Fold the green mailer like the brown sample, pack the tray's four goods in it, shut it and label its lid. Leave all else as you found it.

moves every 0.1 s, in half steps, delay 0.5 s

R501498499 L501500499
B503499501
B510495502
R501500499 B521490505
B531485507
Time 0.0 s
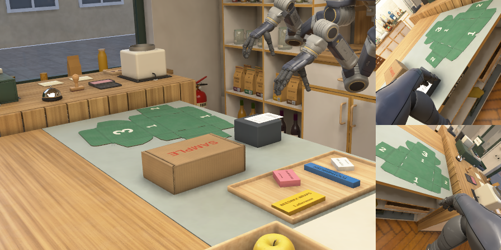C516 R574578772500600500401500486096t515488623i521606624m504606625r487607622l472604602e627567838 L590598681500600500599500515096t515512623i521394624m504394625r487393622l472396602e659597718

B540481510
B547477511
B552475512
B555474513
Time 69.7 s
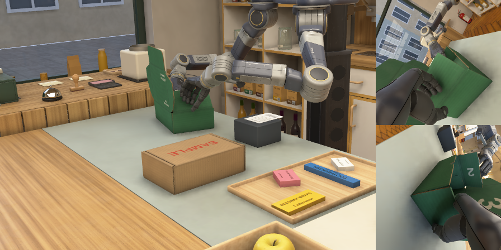C516 R479628741456586473537490408006t516541623i520562625m504562624r488563621l472563610e546596826 L499606679455587517519528406030t515477624i521434624m504429625r488428622l473427609e598581627

L499552504475490480500
L499544501478492482500t500498500i500503500m500501500r500502500l500502500
Rm501497499 L500526500487496491500t502483496i499513497m500506498r500506500l500506500e469484507
L503510497496498496500t503469491i499520495m500509497
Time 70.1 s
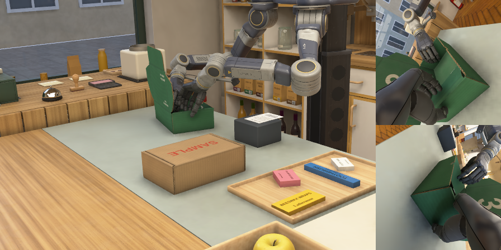C516 R479628741456586473537490408006t516541623i520562625m504562624r488563621l472563610e546596826 L497616686465594497529508405035t515478624i521427626m504429626r488428622l473427609e589576626

Rt498507497 Lt504462485i499522493m500511496
Rm500498500 L503498500t504466486i500517494
L501498501t504466486i500518494m501509498r500503500l500502500
L502498504t504469487m501508498r500503500l500503500
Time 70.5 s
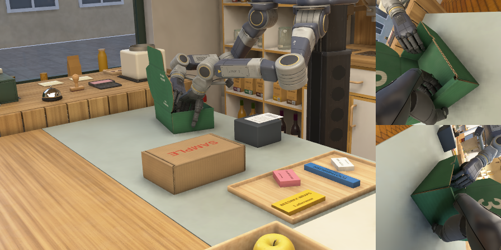C516 R478628741456586473537490408006t516541623i520562625m504562624r488563621l472563610e546596826 L497626686479596480535488407037t515479624i521426627m504428626r488429622l472428609e578571628

L503496506509504503500t504471487i499516495m501508498r500504500l500504500
L504496504519506506500t504471487i499514496m500508498r500504500l500504500
L506494503529508510500r500504500l500504500
L504494501534510510500t505473488i499511497m500505499r500504500l500503500
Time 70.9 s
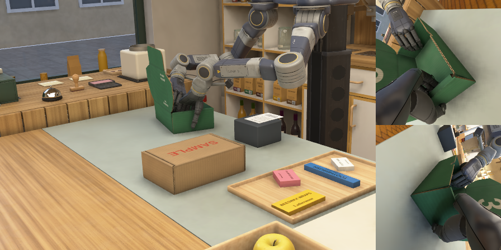C516 R478628741456586473537490408006t516541623i520562625m504562625r488563621l472563610e546596826 L497627684481596478536486408018t515468622i521435624m504435623r488434622l472432609e577569627

L503494500536512512500i499513496m500507498r500504500l500503500
L503492500534510513500t505473487i499514495m500508497r500506498l500503500
L503492500533508514500i500515494m500509496r500507497l501502500
L501490499530508515500l501503499
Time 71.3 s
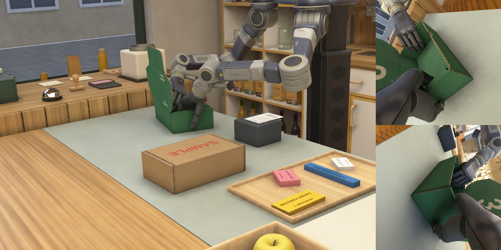C516 R478628741456586473537490408006t516540623i520562624m504561625r488562621l472563609e546596826 L498627683477596486534495406004t514462621i521443623m505442623r488439622l472437609e581572627

L500492500520506511500l501504499e513522515
Rt499508497l501499500 L499492501510502507500m501507496e506506505
Rm500498499 Lt505471486i499512495m501506497r501504498l500503499e503504503
L501492501
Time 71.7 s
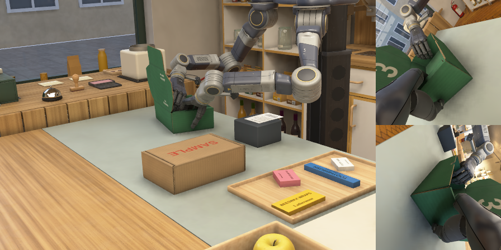C516 R479628741456585473537490408006t516541623i520562624m504561625r488562621l472563609e547596826 L498626683469594512526520406004t514461621i520442624m504442624r487441622l472439610e590582629

Lt504471487m500506497
Rl500499500 L503500503496498504500t503478491i499507497m500504498r501503499
L503508506482494508500t503483494i499504498m500502498l501502500
L504514507475492512500t502488496i499503499m500502499r500502499
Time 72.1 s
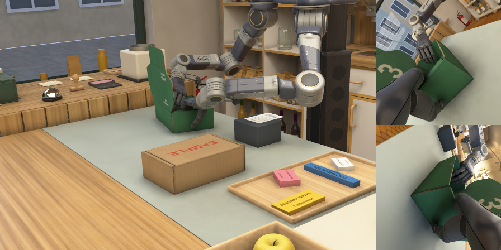C516 R479627741455585473537490408006t516541623i520562624m504561625r488562621l473563610e547596826 L498626683466592521523530407004t515463622i522444624m504443624r487442622l472439609e593586632

L504522507475492515500t502491498i499502500
L504534504478494521500t501494499i499501500m500502499
L504540504482496525500t502495499
Ri501499500 L506536503486498517500t501493498i500503499m499500500r500501500l500501500
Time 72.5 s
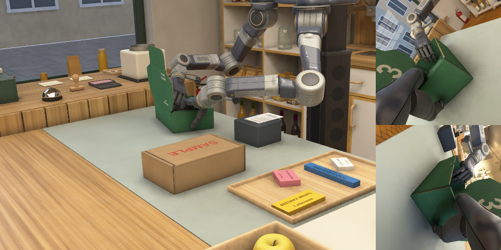C516 R479628741455585473537490408006t516541623i520562624m504562625r488562621l473563610e547596826 L498626682464592515524525406004t515462622i522443624m505442624r488442622l472439609e594586631

L504534498492500509500i500502499
Lt501492498m500499501
Li500501500r500501500l500501500
Rt499507497 Lt501493498
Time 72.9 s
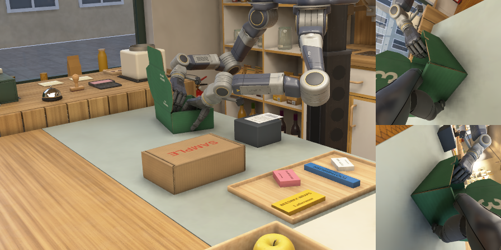C516 R479628741456585473537490408006t516541623i520562624m504562625r488562621l473563610e546596826 L498628683452588497527512405006t515463623i521443624m505442624r487442621l473440609e597585630

R504504496t499503499i500499500m500499500 L506520500495504506500t501495498i501500500m500499500r500500499l500499500
R507500496500502506500t500499500i500501500m500501500r500501500l500501500 L508500500495506506500t501501500i501496501m500496501r500496500l499495500
R508500497t500498500i500502500m500502500r500502500l500502500 L507494501t501506501i501492501m500493501l500493500
R508500497t500501500i500501500m500500499r500501500l500501500 Lt500504501i500495501m500496501r500495500l500495500
R507478498501502501500t500499500i500501500m500501500r500501500l500501500 L504474501500502503500t499508501i500493501m500494500r500493500l500493500
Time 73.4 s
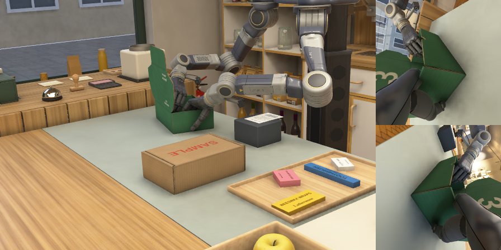C516 R479628741455585473537490408006t516541623i521562625m504562625r488562621l473563610e546596826 L498629683449586494529510405007t514465623i520443624m504442624r487442622l473441609e599587631

R504448498504502498500t500497500i500504500m500504500r500504500l500504500 L501444499498500496500t500505500e481466479
R499422499505502491500t499488500i500505500m500507500l500507500 L499418499500498489500e465446470
R499410499505500486500i500503500m500504500l500505499 L499404499505500483500t500501500i500499500m500499500l500499500e455440472
R500408500506502481500t499491501 L500406497508498480500t500508500i500492500m500492500r500491500l500492500e457442476
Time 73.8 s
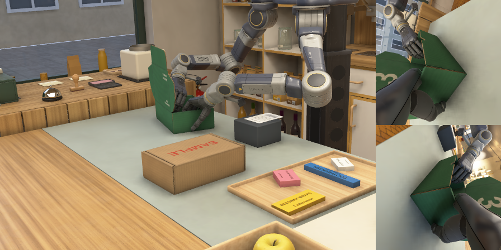C516 R479628741455585474536491407009t516539623i521563625m504563625r488563621l473564610e547597827 L498628683449586494527509404013t515467624i521440625m504438625r487440621l472437609e600586631

R499412504506504479500m500499501 L501416496508494480500t500516500i500484500m500484500r500488500l500484500e464450483
R503428517502520477500 L511434491511480483500t500523500i500476500m500479501r500480501l499478498e490462485
R511448532496542475500 L522452485514462485500t500526500i500474499m500476500r500475500l500477495
R519462550492556476500e534502537 L535464478517444488500t500524499i500476498m500476500r500477500l500481493
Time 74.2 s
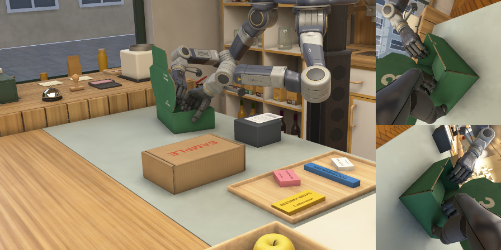C516 R480618741457587477535492407016t516536623i521566625m504566625r488567621l473568610e542592828 L499617683452587493527508404026t515474624i521433626m504433625r487433621l472431609e596580627

R522470562489560479500e551510542 L542472473518432489500t500517498m500482499r500484499l501488494
R521474566488554483500 L544482470517430494500r500491499
R519476567490544488500 L541488467515434495500r500494500l500497498
R519478570491536492500 L540492463514440497500
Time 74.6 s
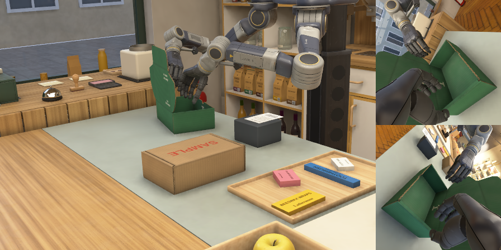C516 R480599742470594482527490404026t515527624i521567625m504568625r488568621l473570609e531581829 L500599682465594497535510407054t515487625i521418626m504418626r487421622l472415610e590569622

R518478574491534495500 L540496460511442497500
R517478582491534495500 L541498456508442500500
R517480587491532495500e563510521 L542496452507442501500
R519480591491528495500e564508519 L544496448506444503500
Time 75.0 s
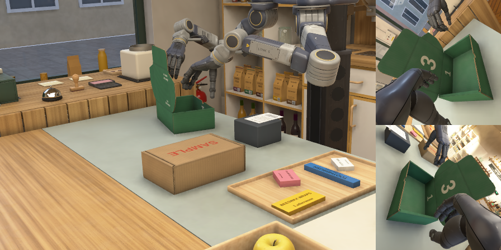C516 R484592755479597486483482403026t515526624i521567625m504567626r488568621l473570609e542583838 L508593676474596495574516435096t515511623i521394624m504394625r487397622l473399604e602568620

R517482596490528496500e563510512 L545498443503444503500
R516484600491526497500e561510508 L546498439503442503500
R516484608493522499500 L546498433502442504500
R517484614493520499500e538518489 L547498429500442506500e529516519
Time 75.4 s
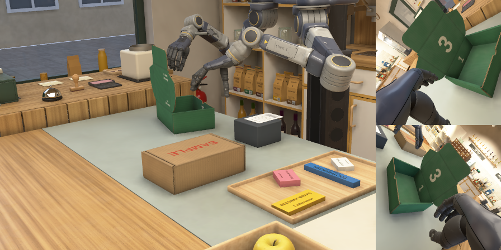C516 R487587771480597484457477413026t515526624i521567625m504567626r488568621l473570609e556587843 L517592667478597493595520476096t515512623i521394624m504393625r487393622l473399604e614573622

R515488618494518500500e516530474 L549500428499442504500e527514517
R517492623493514502500e501526473 L548500422497442506500e523516519
R517494625494510503500e503508491 L550500418496442507500e520516519
R511496590497506503500 L552500412495440506500e518512516
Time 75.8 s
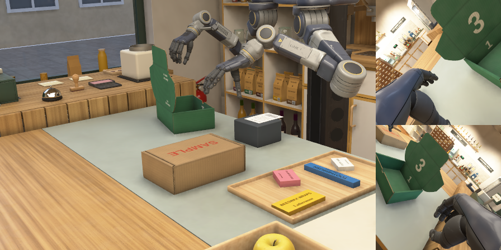C516 R491583792479596482438472426026t515526624i521567625m504567626r488568621l473570609e570590846 L527591654480597487596522519096t515512623i521394624m504393625r487393622l473399604e623579627

R506496538 L554500408495440506500e512510514
L552502403493440507500e509510511
L553502399492438509500e502508507
R500500497500500500500 L555502395490438507500e497506503
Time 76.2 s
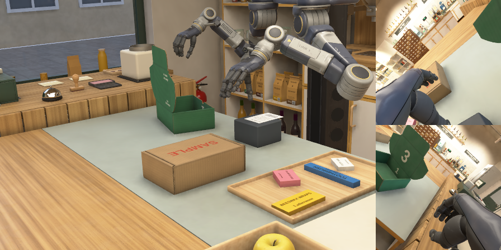C516 R494580819476595479429468437026t515527624i521567625m504567626r488568621l473570609e576595842 L537591638482596478577527558096t515512623i521394624m504393625r487393622l473399604e630583632

L556500393490438507500e492502500
L540500425493456504500e490500496
L517500470496482502500
hold
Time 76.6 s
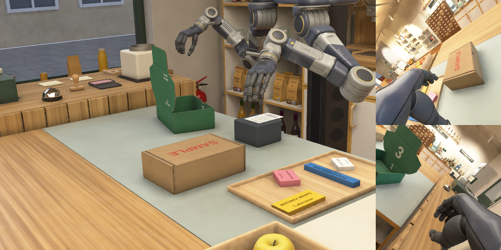C516 R495580831474594478428466440026t515527624i521567625m504567626r488568621l473570609e576594843 L549591617489594468541534585096t515512623i521394624m504393625r487393622l473399604e633586635

hold
hold
L500500500
R503498500
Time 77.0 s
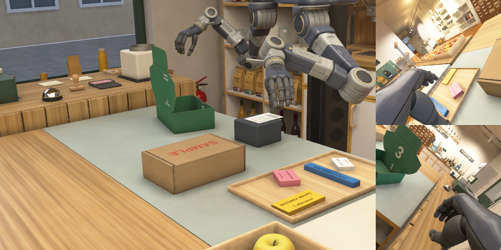C516 R495580830474594478428466440026t515527624i521567625m504567626r488568621l473570609e576594842 L560591596500592460501540592096t515512623i521394624m504393625r487393622l473399604e632587636

L499498499
R504498501 L500498500
hold
R503498500
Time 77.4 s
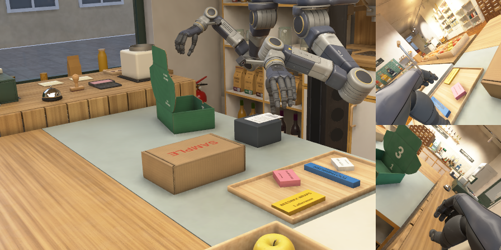C516 R495580830474594478428466440026t515527624i521567625m504567626r488568621l473570609e576594843 L561591596500591459500541591096t515512623i521394624m504393625r487393622l473399604e632587635

hold
hold
hold
hold
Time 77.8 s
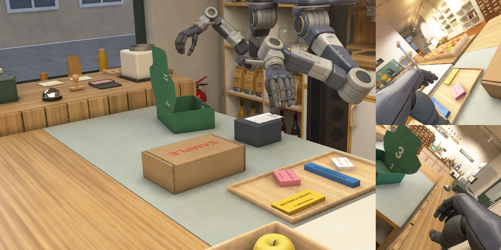C516 R495580830474594478428466440026t515527624i521567625m504567626r488568621l473570609e576594843 L560591596500591459500541591096t515512623i521394624m504393625r487393622l473399604e632587635

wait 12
Lr500501500
Li501500500r500519501l499501500
Li502500500m501500500r501552487l502531505
Lm502500500r502563462l506558487
Lr503546446l506557462
Li501500500r502518456l505531452
Ll501507469
Ll500499487
L501500499500502500500
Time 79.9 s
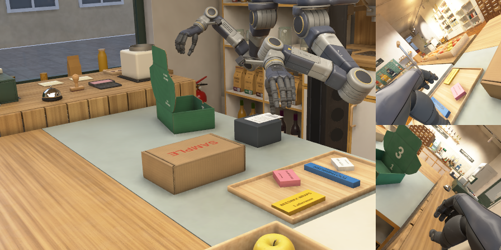C516 R495580830474594478428466440026t515527624i521567625m504567626r488568621l473570609e576594843 L560591596500591459500541591096t515513623i522394624m504393625r487415622l473405607e632587635

L497504494503520497500r500499500l500499497
L491508489504540496500
L493508490504540496500e553488519
L494506495503530497500
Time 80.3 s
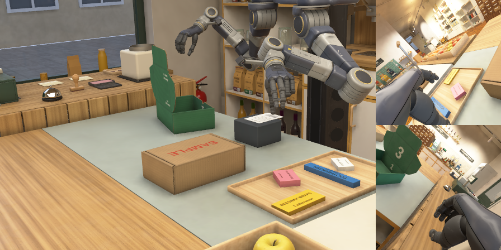C516 R495580830474594478428466440026t515527624i521567625m504567626r488568621l473570609e576594843 L560591596500591459500541591096t515513623i524394624m506393625r490460568l479462564e632587635

L494504495503524500500e525502518
L491502495503524500500e489554547
L493504493503526497500e457594578
L494512489504536496500e459578574
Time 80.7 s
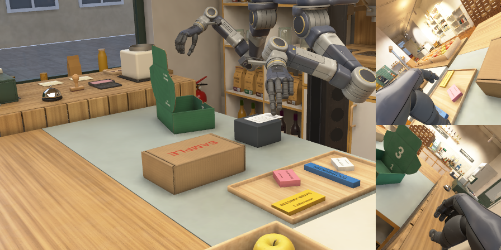C516 R495580830474594478428466440026t515527624i521567625m504567626r488568621l473570609e576594843 L559592594496592461515539591096t515513623i524394624m506393625r490460566l478461560e637586637

L494512486503542494500e477542545
L497504492500526497500e491516519
hold
hold
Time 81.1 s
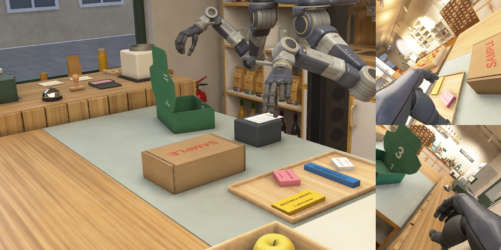C516 R495580830474594478428466440026t515527624i521567625m504567626r488568621l473570609e576594843 L556593593490593465534537587096t515513623i524394624m506393625r490460566l478461560e641590643

hold
hold
hold
L504498501
